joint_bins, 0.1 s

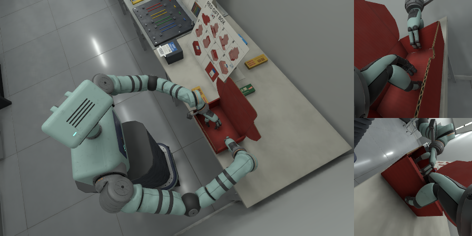R joints 54 32 -20 70 114 -100 -48, 578 -143 877, 19 16 -97, -16 98 13, 13, tips 13 28 103, 17 53 104, 4 53 105. L joints 51 25 -39 94 66 -72 41, 533 -16 868, -4 -26 -96, -79 60 -13, 27, tips 13 -20 105, 18 -59 105, 4 -59 105. Torso joints 229. Base. Camera 350 -337 1859, 1 40 -92, 95 -29 -11

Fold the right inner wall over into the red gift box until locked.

127 127 128 127 127 129 127 0 128 126 129 128 130 129 128 128 128 128 128 128 128 128 128 128 83 128 128 128 128 128 128 128 128 128 128 128 128 128
